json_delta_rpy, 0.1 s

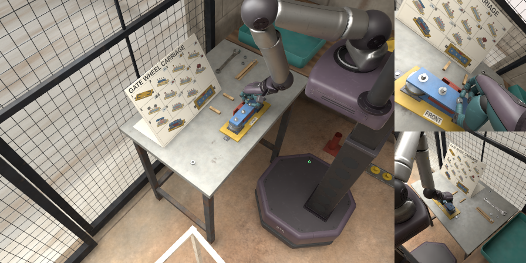R 358 124 868, 0 0 -100, 100 0 0, 6, tips 17 32 107, 18 61 108, 6 45 64, -10 42 58, -22 41 52. Base. Camera -75 898 1883, 42 -42 -81, -76 -65 -6

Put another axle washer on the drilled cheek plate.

{"arm": {"position": {"x": -0.8, "y": 0.5, "z": -1.3}, "grip": 0.00}}
